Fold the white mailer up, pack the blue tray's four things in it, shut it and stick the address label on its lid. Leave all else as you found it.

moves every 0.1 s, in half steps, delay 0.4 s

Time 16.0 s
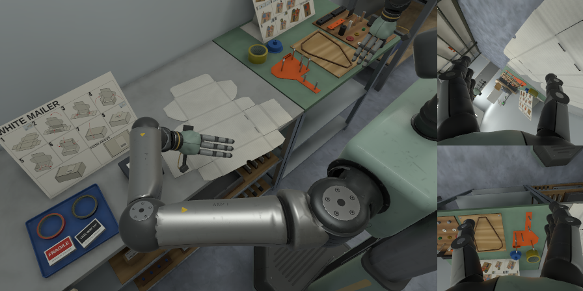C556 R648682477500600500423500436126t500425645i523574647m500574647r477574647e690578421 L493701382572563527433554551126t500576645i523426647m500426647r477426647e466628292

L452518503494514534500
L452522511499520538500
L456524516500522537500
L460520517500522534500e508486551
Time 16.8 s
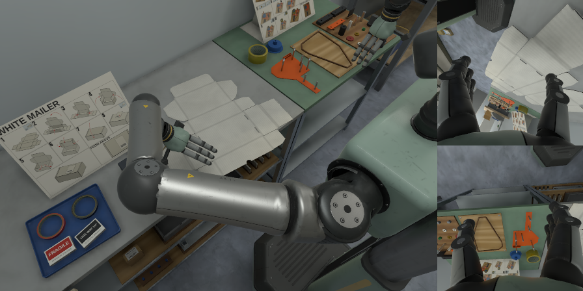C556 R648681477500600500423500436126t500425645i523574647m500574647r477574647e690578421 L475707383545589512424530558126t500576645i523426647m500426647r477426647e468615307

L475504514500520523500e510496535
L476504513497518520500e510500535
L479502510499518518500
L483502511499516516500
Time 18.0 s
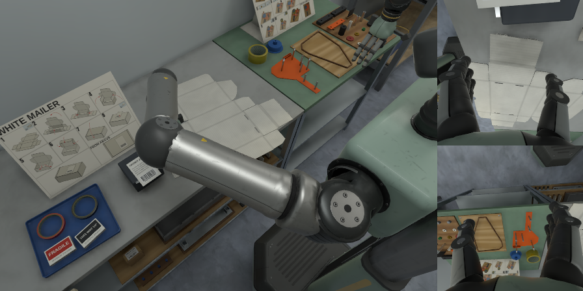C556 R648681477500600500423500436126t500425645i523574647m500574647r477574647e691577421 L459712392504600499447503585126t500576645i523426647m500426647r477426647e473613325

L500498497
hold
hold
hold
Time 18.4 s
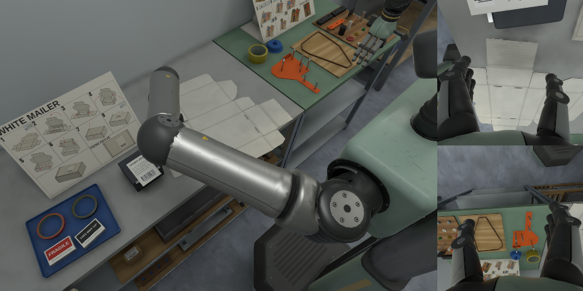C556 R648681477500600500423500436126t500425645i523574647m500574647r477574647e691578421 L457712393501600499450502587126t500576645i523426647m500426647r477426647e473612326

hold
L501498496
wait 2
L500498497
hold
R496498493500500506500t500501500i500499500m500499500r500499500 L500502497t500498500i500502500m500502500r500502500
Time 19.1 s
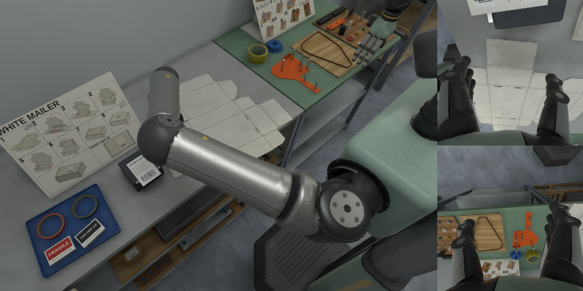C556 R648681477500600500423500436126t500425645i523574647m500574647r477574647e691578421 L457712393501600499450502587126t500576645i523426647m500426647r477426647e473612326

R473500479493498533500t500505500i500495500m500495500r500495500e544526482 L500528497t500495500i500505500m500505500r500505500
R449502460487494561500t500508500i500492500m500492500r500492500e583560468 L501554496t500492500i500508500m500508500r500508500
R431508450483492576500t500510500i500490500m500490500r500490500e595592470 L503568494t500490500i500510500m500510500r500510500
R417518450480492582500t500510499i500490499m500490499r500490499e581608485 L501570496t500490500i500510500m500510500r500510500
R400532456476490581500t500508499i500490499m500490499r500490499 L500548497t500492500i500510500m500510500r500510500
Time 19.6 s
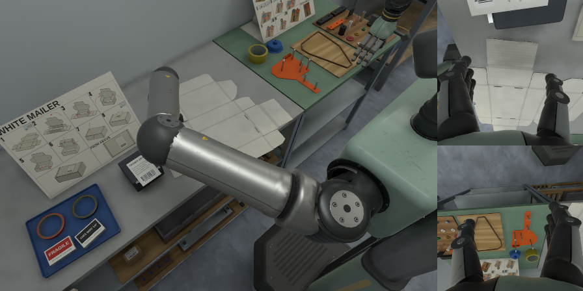C556 R645682475489599498424490436126t500426645i523572647m500572647r477572647e695580419 L457714393501600499450502587126t500573645i523429647m500429647r477429647e473614327

R380542459474488579500t500507500i500490500m500490500r500490500 L497520500t500493500i500511500m500511500r500511500
R370548463474486568500t500506500i500489500m500489500r500489500 Lt500494500i500511500m500511500r500511500
R364550466476482558500t500507500i500489500m500489500r500489500 L500498497t500493500i500511500m500511500r500511500
R361548472480476545500t500508500i500495500m500495500r500495500 Lt500493500i500504500m500504500r500504500
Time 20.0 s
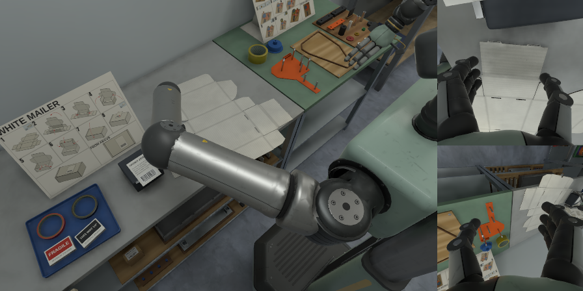C556 R626686465437575482449442437103t500438645i523558646m500558646r477558646e713602415 L458728392501600498450502587103t500562646i523441647m500441647r477441647e473621329

R356546472484472535500t500508499i500495500m500495500r500495500 Lt500492499i500504500m500504500r500504500
R354542470490468521500t500509499i500496500m500496500r500496500 Lt500491499i500504500m500504500r500504500
R357534467499462510500t500499500i500498500m500498500r500498500e354610578 Lt500499500i500501500m500501500r500501500
R364522460513458499500t500507500i500494500m500494500r500494500 Lt500493500i500506500m500506500r500506500
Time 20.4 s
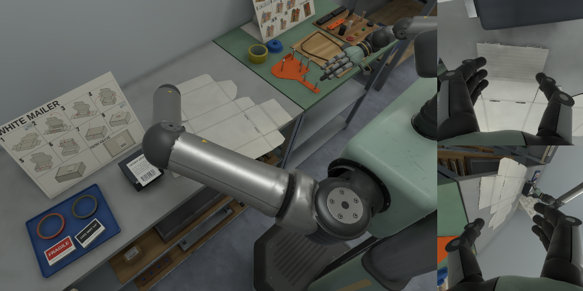C556 R596696458416537460489417446084t500445645i523547646m500547646r477547646e707631431 L457728393501600499450502587085t500555646i523453647m500453647r477453647e473622329

R374514456525458486500t500501500i500499500m500499500r500499500 Lt500499500i500502500m500502500r500502500
R384512452535458479500t500505500 Lt500496500
R383510445548454472500t500505500i500498500m500498500r500498500 Lt500495500i500502500m500502500r500502500
R387508443559454469500t500501500i500501500m500501500r500501500 Lt500487499i500506499m500506499r500506499
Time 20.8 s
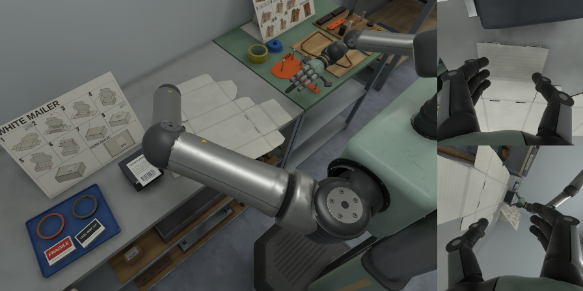C556 R565704450428528436513416448076t500450645i523543646m500543646r477543646e677656448 L457728393501600499450502587076t500550645i523456647m500456647r477456647e473622329

R397504442565454469500t500501500e305408500 Lt500499500i500499500m500499500r500499500
R410504440569456470500e315386476 Lt500501500i500498500m500498500r500498500
R422508442574460475500t500501500e332394453 Lt500504500i500496500m500496500r500496500
R429520441575462479500e339406426
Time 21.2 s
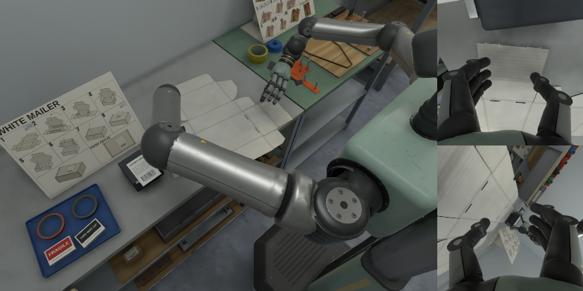C556 R540707439460562432520434428069t500455645i523541647m500541647r477541647e638647457 L457728393501600499450502587066t500543645i523460647m500460647r477460647e473621329

R438544443574464483500e349438408
R449568452562470489500
R473584470535484493500
R493578487514494497500
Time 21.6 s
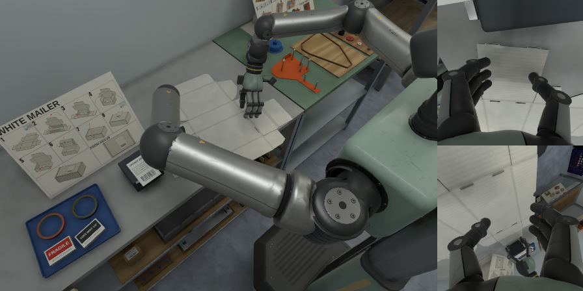C556 R522711427493595468537473411070t500455645i523543646m500543646r477543646e601624447 L457728392501600499450502587069t500544645i523457647m500457647r477457647e472621328

R501544496
hold
R504500496
hold
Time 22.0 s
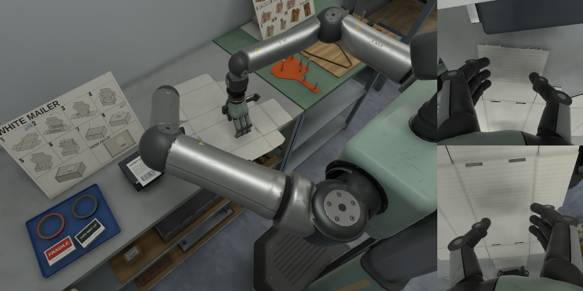C556 R515727421502600499549498413070t500455645i523543646m500543646r477543646e582626433 L457729392501600499450502587069t500544645i523457647m500457646r477457646e473621329

hold
R503498500
R506496500 L504498501
hold
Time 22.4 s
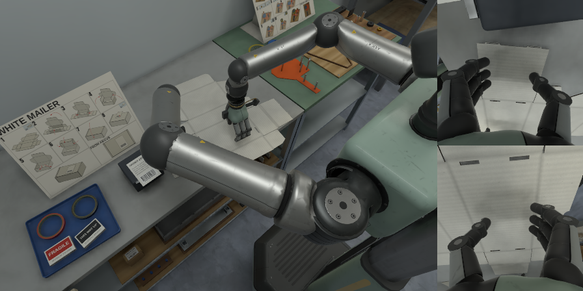C556 R515729421501600499549498413070t500455645i523543646m500543646r477543646e582627433 L457728392501600499450502587070t500544645i523457647m500457646r477457646e473621329

hold
hold
R507520499 L508518500499502501500
R511542500 L511536500
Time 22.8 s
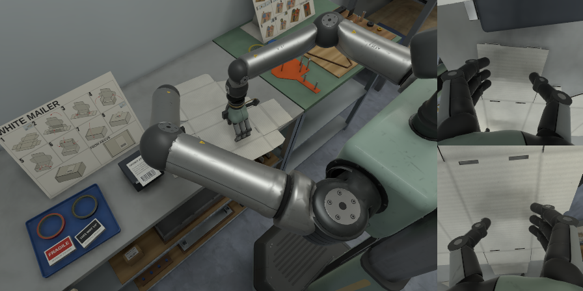C556 R515728421501600499549498413070t500455645i523543646m500543646r477543646e582627433 L457728393501600499450502587070t500544645i523457646m500457646r477457646e473621329

R510544501 L508538500
R506534503 L506530500
R503518500 L504516499e497524503
Lt500502500e499518504
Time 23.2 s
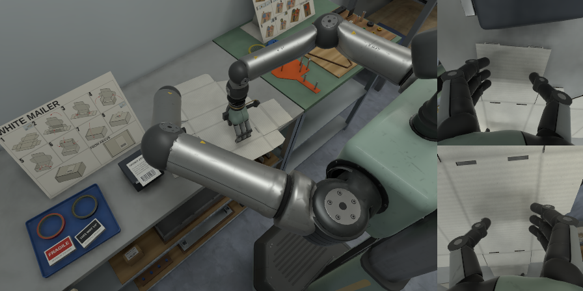C556 R516733421501600499549498413070t500455645i523543646m500543646r477543646e582630433 L458733392501600498451502587070t500544645i523457646m500457646r477457646e473624330

L503512500
hold
Rt500499501
R506514497 L506512497t500502501r500499501
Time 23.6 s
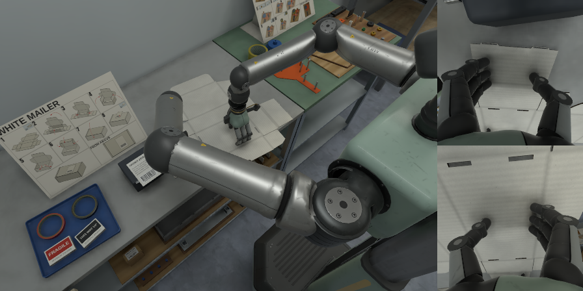C556 R516736421500600500549500413069t500456645i523542646m500542646r477542646e582631433 L458735393500600499451501587069t500544645i523457646m500458646r477458646e473627330

R511518497i500501501m500501501r500501501 L511516494499500499500
R520520494499498499500 L523520489499498499500m500499501
R534522492497496497500i500502501m500502501r500502501 L538522482499496499500m500499501
R545522489497492497500i500503501 L554522475499494499500i500499501
R554522489499492499500t500503500m500504500r500503500 L559522469499492499500m500496501r500495501
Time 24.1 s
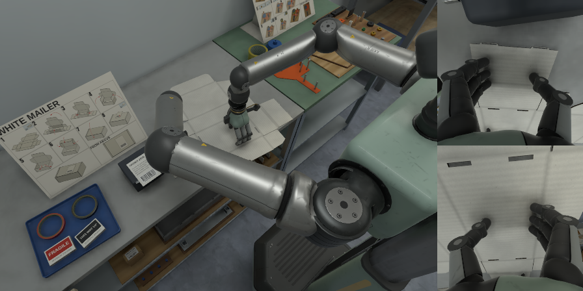C556 R516736421500600500549500413069t500455645i523542646m500542646r477542646e582631433 L458735393500600499451501587069t500544645i523457646m500457646r477458646e473627330

R552524490499492499500i500504500r500503500 L558522468499492499500t500496500m500494501r500494501
R550524490500492497500t500505500 L557522466499492499500i500498501r500493501
R548522489500490497500t500506501i500504501r500503500 L555524465499492499500t500495500m500493501r500492501
R547522487499490499500i500504501m500504501 L555524465499490499500t500494500i500497500m500492501
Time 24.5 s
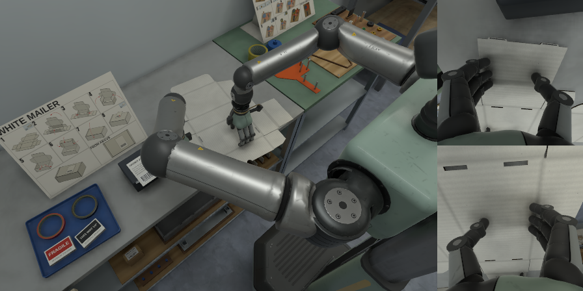C556 R521736420500600499553499415072t500451645i523541647m500541647r477542647e586631438 L465735390500600499447501585070t500548645i523458646m500461646r477461646e471626326

R545522486499490499500t500507501 L555522462497490500500r500491501
R545522486499490496500i500504501 L555522462497490500500t500494501m500492501
R542522486497490497500t500504500i500500501m500500501r500499500 L552522462499490499500t500494501m500492501r500491502
R535522487499492499500t500507500i500498500m500497500r500497500 L545524466499492499500t500494501m500492501
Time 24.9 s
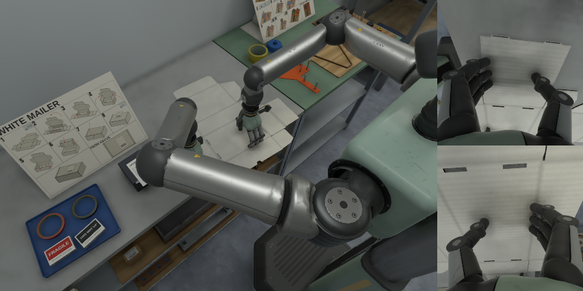C556 R529736418500600500558500419072t500452645i523542646m500542646r477543646e591630442 L475735384501600499442501582070t500547645i523458647m500460646r477460646e469627321

R530522490499494499500i500497500 L537524472t500494500i500499501m500492501r500492501
Rr500497500 L524524479497498500500t500493500
Rt500507500i500501501m500501501r500499500
Rt500506500i500502501m500502501 Lm500492501r500490501
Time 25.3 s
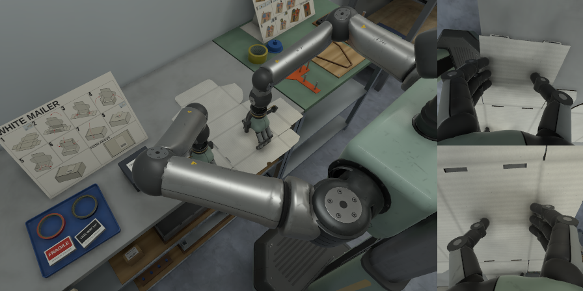C556 R536736416500600500564500423072t500452645i523542646m500542646r477543647e595629444 L484735378501600500436501577070t500546645i523456646m500458647r477458647e468628316

Rt500505500i500503501m500503501r500501500
Rt500504500 L511524486t500494500m500492500
R517522494 L514524483r500490500
R520522492i500504501r500502500 L518522479
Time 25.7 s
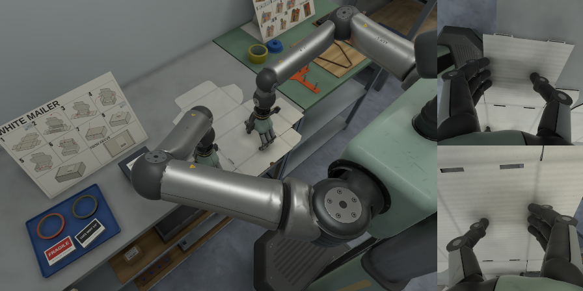C556 R537736415500600500565500424069t500452645i523539646m500539646r477541647e595629444 L487735377501600499435501576070t500545645i523457647m500457647r477458647e468628316

R525522486497498497500m500504501 L524522470499498499500t500493500m500497500r500489500
R527522482497496497500 L527522468t500495500i500498500m500498500r500495500
R524522482500496497500 L523522469497496500500t500494500i500499500m500502500r500504500
R520522486499496499500 L517522475t500491500i500500501m500504500r500510500
L513522482t500488499i500500501m500506500r500510500
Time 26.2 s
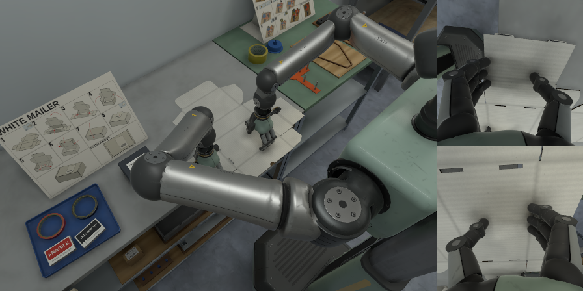C556 R538736414500600500565500424069t500451644i523538646m500538646r477540646e596629445 L488735375500600500434501575077t500545645i523459646m500450647r477454647e468628314

hold
R514522492499498496500 Lt500490500i500496502
Rt500505501 Lt500493500i500494502r500503500
R511518494 L506520489t500496501i500492502r500502500
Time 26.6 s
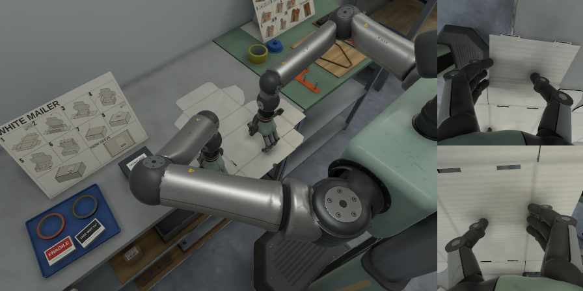C556 R540736412499600500567500426069t500451644i523538646m500537646r477537646e597629445 L491736372499600500433499574076t500546645i523465645m500453647r477456647e467628313

R497504500499502496500 Lt500497501m500499500r500501500
R484492507499504496500
R476504510499506499500 Lt500498501i500491502
R477522511m500502500 Lm500499500
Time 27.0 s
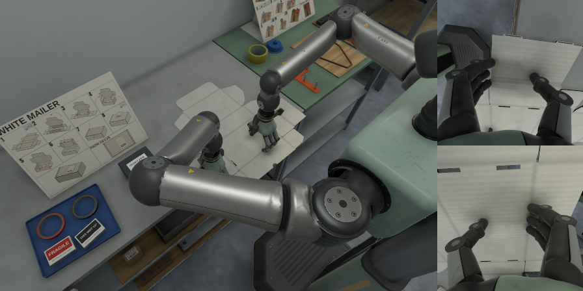C556 R540736412500600500567500426069t500450644i523538646m500537646r477537646e597629445 L492736372499600500433499574071t500545644i523467645m500456647r477458647e467628313

R490524504499502499500i500501500r500501500
Lm500499500r500499500
Rt500496500 Lt500497500
Rt500495501 Lt500496500r500499500
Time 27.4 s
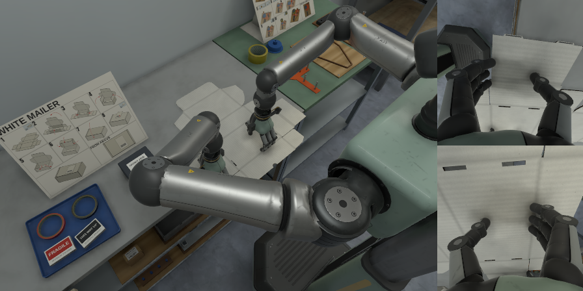C556 R537736414501600500564499423068t500457645i523542647m500542647r477542646e594629443 L492736372499600500433499574073t500546645i523467645m500455647r477458647e467628313

Rt500494501 L500518494494500494500t500493500i500500499m500501500r500501500
R499522499t500493502m500498501r500498501 L470488507493498484500
R501520499i500498501 L431446527490494470500r500501500
R503518500t500492502m500497501 L426430537492484458500t500500501i500498500m500503499r500499500
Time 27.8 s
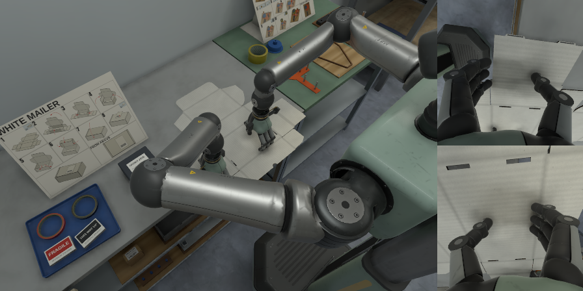C556 R536736414501600500564499423068t500459644i523544646m500544646r477544646e594630443 L492736371498600501433498574075t500547644i523459647m500454647r477459646e467629312

Rt500491501r500497500 L453448527494474449500m500502499r500498500
R503518500503500503500t500490501i500497500m500497500r500497500 L475470520494472452500t500503500m500501500
L489488511496484470500
Rt500491501m500497500 L497496506
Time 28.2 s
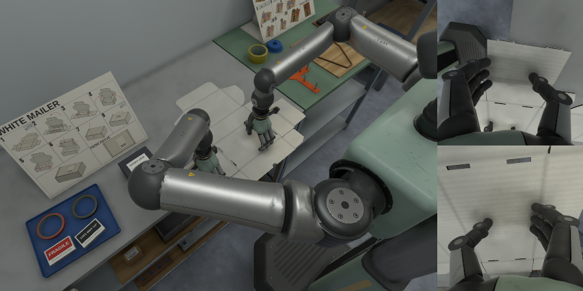C556 R536736414501600500564499423068t500459644i523544647m500544647r477544647e594630444 L483728375513599498430510571069t500542645i523459646m500455647r477459646e467626310

R501518501
hold
R501500501500500500500 L501500501
Rt500495500
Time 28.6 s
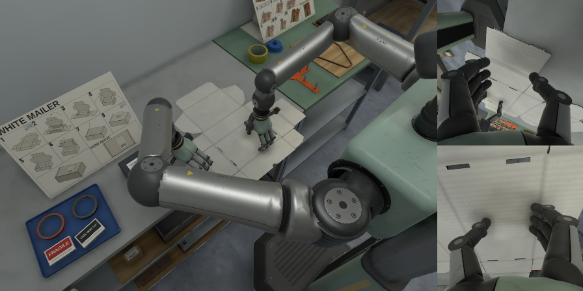C556 R536736414500600501564500423071t500454645i523543646m500543646r477543646e594629444 L478723378541591499427533559070t500544645i523457646m500457647r477457646e467627312

Rt500500499i500500501m500500501
Rt500504499i500501500m500502500r500501500
Rt500505499
R504502499501500501500
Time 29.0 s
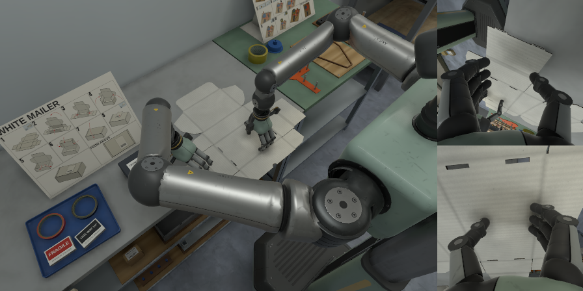C556 R536736414500600500564500423074t500450646i523542647m500541647r477542647e594629444 L478723378541591499427533559070t500545645i523457646m500457647r477457646e467627312

R504506499507500507500i500502500m500502500
R507510499511502511500r500501500 L501498501499498496500
R507510499508502508500i500502500 L496492507499488482500
R506512500506500506500t500501500 L490488516496478467500e507510535
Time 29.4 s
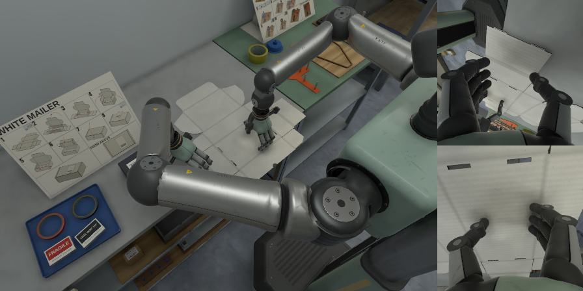C556 R536736414500600501564500423071t500453645i523541647m500542647r477542647e595629444 L478723378541591499427533559070t500545645i523457646m500457647r477457646e467627312

R506510500511500508500 L482488524494472455500e515516564
R508510497517500514500 L477490528494470449500e527532592
R508510497518500516500t500501501i500502501 L480494528494470452500e537540599
R508510497518500516500 L482492530494470455500e539544588
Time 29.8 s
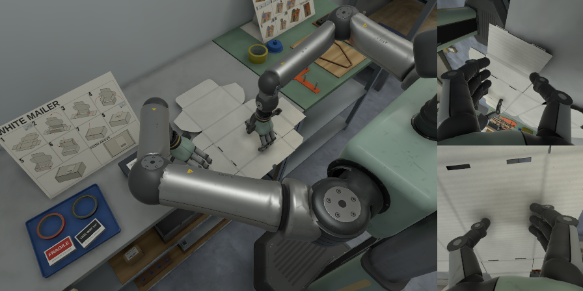C556 R536735414495600506563508423071t500454645i523542646m500543646r477543646e596629444 L478721379549587501427541554070t500545645i523457646m500457647r477457646e468628315

R508510497520500517500t500502501i500503501 L487490538496474456500e535556561
R508510497521500518500 L497492551496476456500e530574538
R508512497521500518500m500501501 L520496554496482470500e523558520
R508512500520502517500 L542500551499492487500e506520506
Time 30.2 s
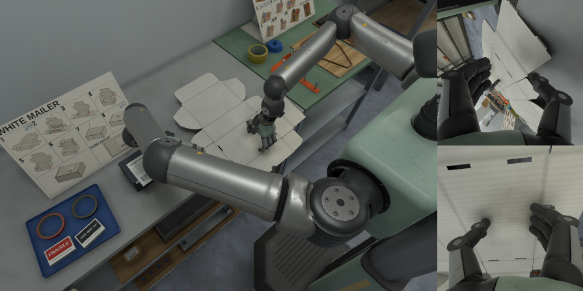C556 R537735414486598517562522425071t500455645i523542646m500543646r477543646e595628444 L473719386576564512436568536070t500545645i523457646m500457647r477457646e474636334

R507512501516500513500r500501501 L557500551e501500501
L558500550
Rt500502500i500504501 L557500548
L559500548
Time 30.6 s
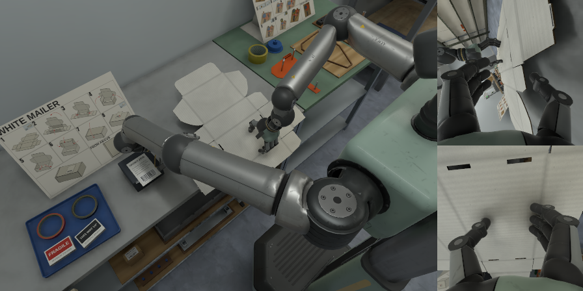C556 R537734413474592531558540429070t500455645i523542646m500543646r477543646e591628441 L475717397587543523452584526070t500545645i523457646m500457647r477457646e478645339

Rm500502501 L557500545
L558500544
Ri500505501 L549498527511500508500
R503514506500500500500r500501500 L530496504527500521500e455508418
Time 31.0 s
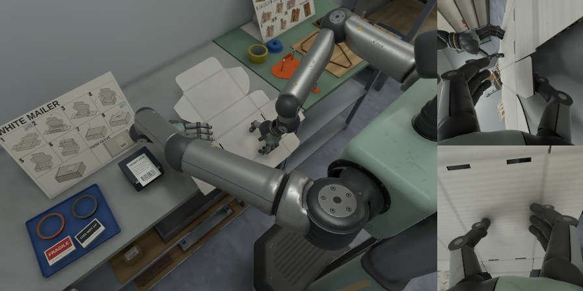C556 R538734412471589534557545431070t500455645i523542646m500543647r477543647e590629441 L487718408587543523452584526070t500545645i523457646m500457647r477457646e480645341

L517492489537498528500e444522378
R500514506499502499500 L516490484544498535500e453530368
R501514507496502499500t500502500 L516496482548498540500t500499500
R500514508493502496500m500501500 L514502486548498540500
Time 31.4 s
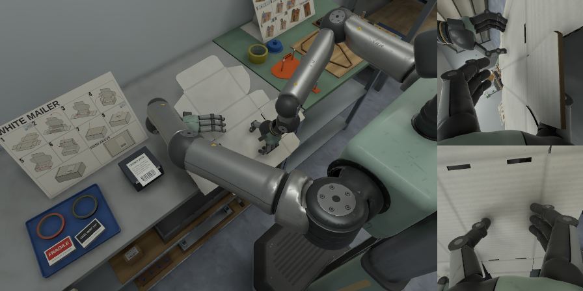C556 R538734412471589534557545431070t500455645i523542646m500543647r477543647e590628440 L497718415585545525448580531071t500545645i523457646m500457647r477457646e477647335

R499514510487502490500t500501500r500499500 L513510490542498534500
R499514510482502487500 L511514492540498528500
R499514510479502484500m500499500 L511520492535500527500
R499516510477502483500 L511524492534500525500t500498501
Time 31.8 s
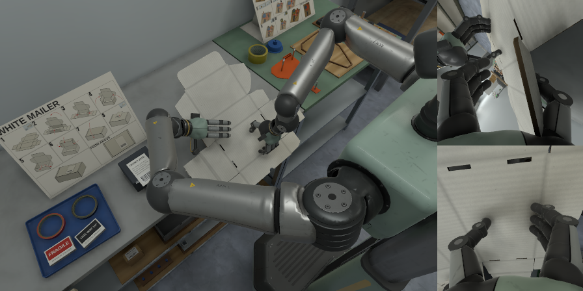C556 R538734412472590533558543431070t500456645i523544647m500544647r477544647e591628441 L499717412571556542430549552071t500545645i523457646m500457647r477457646e469652308

R499516510477502483500t500499501i500502501 L513526493532498524500
R500516508477502483500i500501501m500498500 L511526492530498524500t500497501
R500516508477502483500t500498501 L511526492527500521500
R500518508479502484500i500499500 L511522492517500514500
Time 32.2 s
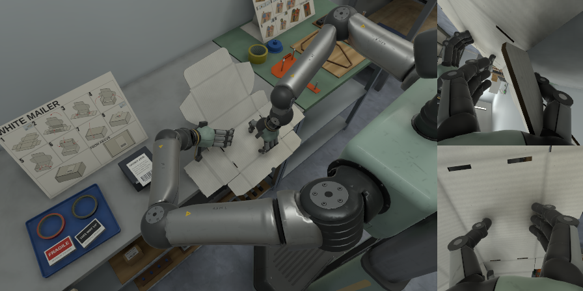C556 R537734413482596522561529427070t500457644i523545647m500545647r477543647e594628444 L500721411558557558423517561071t500546645i523457646m500457647r477457646e469656295

R501518507479502484500t500497501 L513518490504500504500t500497500
R503516506483502489500 L513514490
Rt500496501 Lt500497499
Ri500498500
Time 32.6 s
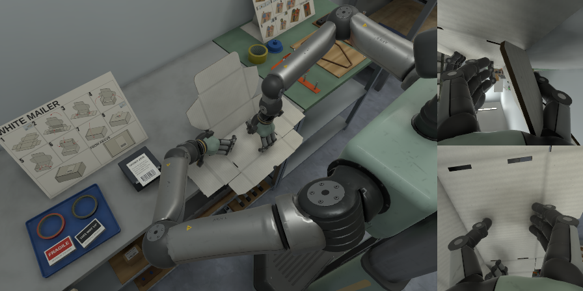C556 R536735414494600508564510424068t500458645i523545647m500543647r477543647e595629444 L501727409550553569422492562071t500545646i523457646m500457647r477457646e471660288

Rt500495501
Rt500495501i500497500
Rt500494501
R506514503i500497500 L507500496500498500500
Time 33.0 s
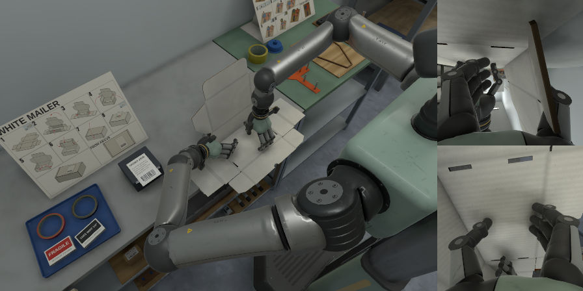C556 R536736415500600499564500423067t500458645i523545647m500543647r477543647e595630444 L502729408549553569422491562070t500545645i523457646m500457647r477457646e471660288

R506520503t500494500m500501500 L511502486500492500500
R506522503t500493500i500496500 L513504482500490500500
L509510486
R506522503r500501500 L506516494
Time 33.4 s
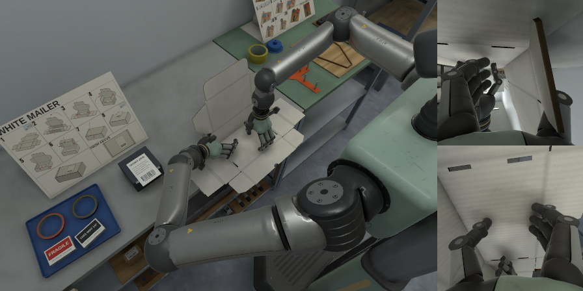C556 R536736414500600500564500423068t500457645i523545647m500542647r477543647e595630444 L502729408549553569422491562070t500544645i523457646m500457647r477457646e471660287

Rt500493501m500502500 L503524497
Ri500496501 L504526496
L506520497
Rr500502500 Li500500501
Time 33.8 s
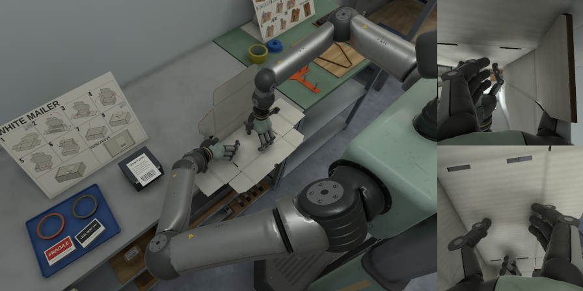C556 R536736414500600499564500423068t500456645i523544646m500542646r477542647e595630444 L503730406546553572419490558070t500544645i523457646m500457647r477457646e472661285

Rt500493501i500496501
Rm500502501
R511510497500500503500t500492501r500502500 L504520496
R530482482508494514500r500502500 L504526496i500499501
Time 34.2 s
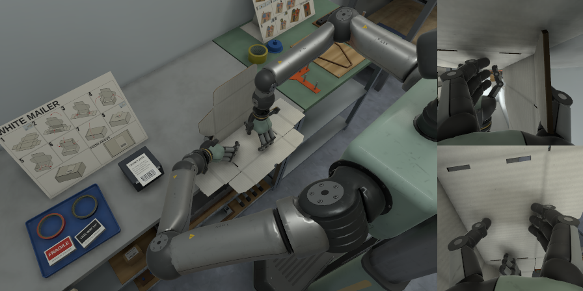C556 R536736414500600500564500423069t500456645i523543646m500543646r477542646e595630444 L503731406546553572419491558070t500544645i523457646m500457647r477457646e472661285

R551462460514492525500t500499500i500497501r500500501e540470523 L506528494t500499501i500499502
R561464442514494528500t500504499i500501500m500500499r500499500e537476520
R568480432511496525500t500505499i500503499e517492509 Li500501502
R567490431511498523500 Lt500499500
R561500436511498523500t500503500
